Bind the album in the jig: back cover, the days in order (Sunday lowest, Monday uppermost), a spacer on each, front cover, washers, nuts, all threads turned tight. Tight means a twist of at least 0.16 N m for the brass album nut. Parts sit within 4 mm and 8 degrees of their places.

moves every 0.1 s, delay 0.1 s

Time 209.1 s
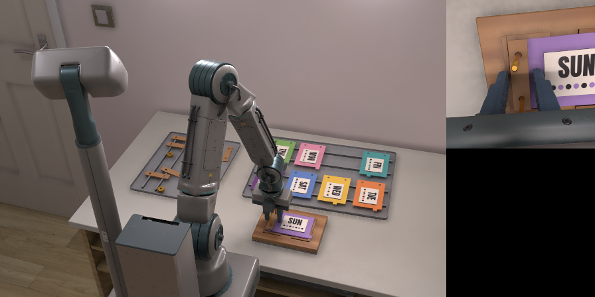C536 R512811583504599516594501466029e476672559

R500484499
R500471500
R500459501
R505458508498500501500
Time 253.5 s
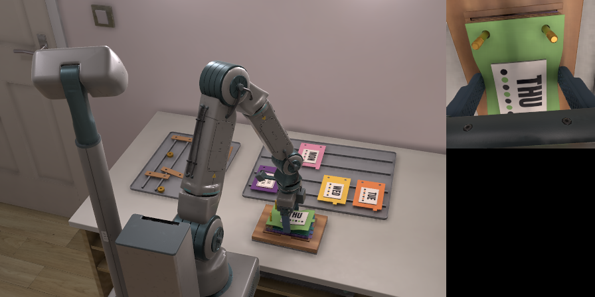C536 R525808578506600500534498594087e482673558

hold
R500500500500500500510
hold
hold
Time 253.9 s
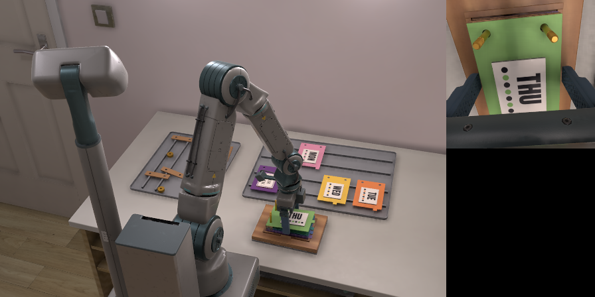C536 R525808578506600500534498594097e482673557

R500493500
R500482500
R498468501
R495458503
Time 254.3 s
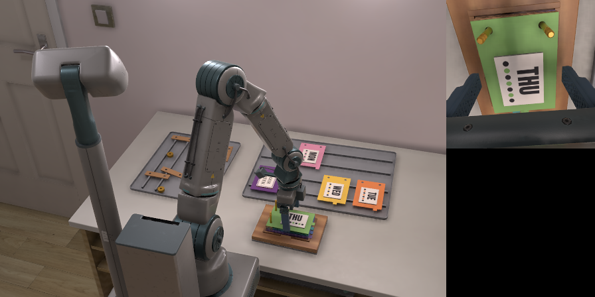C536 R525804578506600500534498594097e480672555

R482463513500500501500
R465477526501500503500
R451491537501500505500
R446497541501500505500
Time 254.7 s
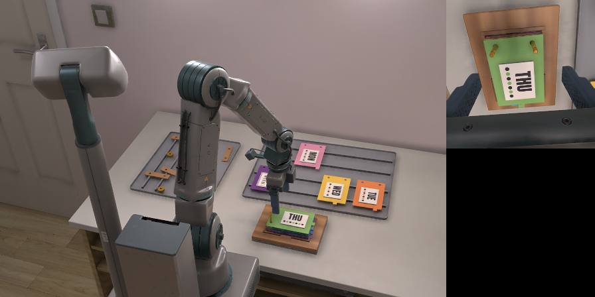C536 R515791585504600501534498594097e471666545

R445500541501500505500
R444502542502500505460
R445505541502500505460
R445507541502500505460
